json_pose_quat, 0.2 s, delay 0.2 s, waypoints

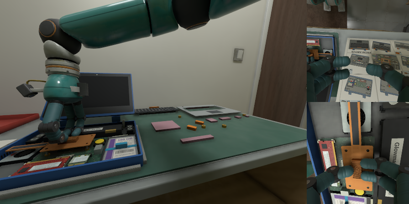R 450 115 34, -17 1 -99, 99 1 -17, 10, tips 0 -15 130, 12 12 131, -12 12 131. L 371 342 248, 0 1 -100, 1 100 1, 24, tips 0 22 129, 12 -20 131, -12 -20 130. Base. Camera 188 -24 164, 95 -25 -18, -25 -97 0
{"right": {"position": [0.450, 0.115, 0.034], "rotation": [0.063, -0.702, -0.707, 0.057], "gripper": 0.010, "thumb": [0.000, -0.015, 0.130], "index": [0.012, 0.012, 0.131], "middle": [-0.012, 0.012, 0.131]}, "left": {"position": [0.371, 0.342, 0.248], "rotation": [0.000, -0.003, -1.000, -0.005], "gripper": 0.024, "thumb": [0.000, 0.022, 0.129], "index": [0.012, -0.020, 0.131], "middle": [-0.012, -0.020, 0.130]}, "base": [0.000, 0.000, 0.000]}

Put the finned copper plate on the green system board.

{"right": {"position": [0.449, 0.115, 0.032], "rotation": [0.047, -0.704, -0.708, 0.040], "gripper": 0.000, "thumb": [0.000, -0.007, 0.124], "index": [0.012, 0.006, 0.128], "middle": [-0.012, 0.006, 0.127]}, "left": {"position": [0.370, 0.341, 0.248], "rotation": [0.002, -0.002, -1.000, -0.002], "middle": [-0.012, -0.020, 0.131]}}
